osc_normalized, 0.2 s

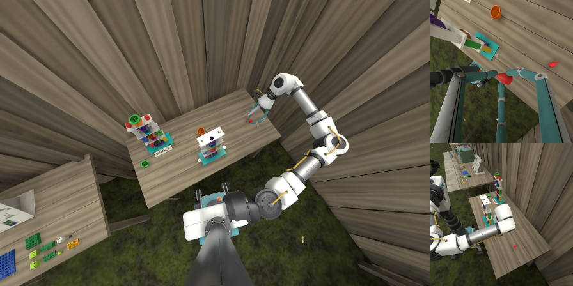R 509 -340 278, -11 41 -90, 26 -87 -43, 24, tips 0 -17 198, 16 11 199, -17 10 199. Base. Camera 111 -24 1083, 35 -8 -93, -23 -97 -1

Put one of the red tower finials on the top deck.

[-0.039, 0.156, 0.243, 0.148, 0.044, -0.001, 0.89, 0.000, 0.000, 0.000, 0.000, 0.000, 0.000, 0.000, 0.000, 0.000, 0.000, 0.000, 0.000]
